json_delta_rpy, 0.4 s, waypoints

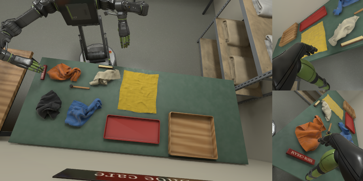R 520 -353 112, 0 0 -100, 24 97 0, 96, tips 15 -12 123, 21 106 124, 4 106 125, -13 107 122, -28 104 102. L 421 304 197, 0 0 -100, -100 0 0, 96, tips 15 12 123, 21 -106 124, 4 -106 125, -13 -107 122, -28 -104 102. Base. Camera 1108 224 1005, -32 13 -94, 18 98 8

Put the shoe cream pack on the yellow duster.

{"right": {"position": {"x": -8.5, "y": -1.5, "z": -0.1}, "rotation": {"roll": 0.2, "pitch": 1.1, "yaw": 3.5}, "thumb": {"thumb_x": -0.1, "thumb_y": 0.1, "thumb_z": 0.0}, "index": {"index_x": 0.0, "index_y": -0.1, "index_z": 0.0}, "middle": {"middle_x": 0.0, "middle_y": -0.1, "middle_z": 0.0}, "ring": {"ring_x": 0.0, "ring_y": -0.1, "ring_z": 0.0}}, "left": {"position": {"x": 0.0, "y": 0.1, "z": 0.0}}}
